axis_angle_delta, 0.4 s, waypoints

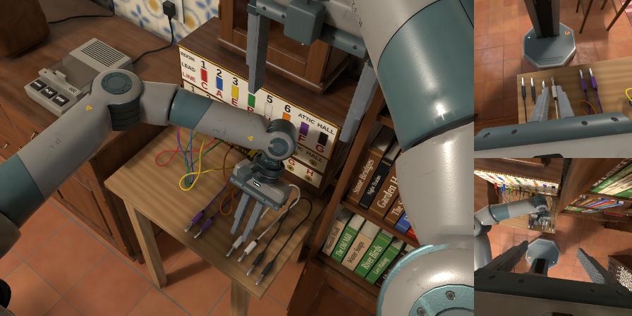R 529 -61 550, 0 0 -100, 6 -100 0, 128. L 548 30 55, -45 -2 -89, -4 100 0, 20. Base. Camera 183 -230 917, 48 37 -79, 64 -77 3

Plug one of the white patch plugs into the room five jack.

right position: 0.0 0.0 0.0
left position: -0.1 0.2 -4.0; rotation: -0.07 0.99 -0.12 0.1
base: 0.0 0.0 0.0
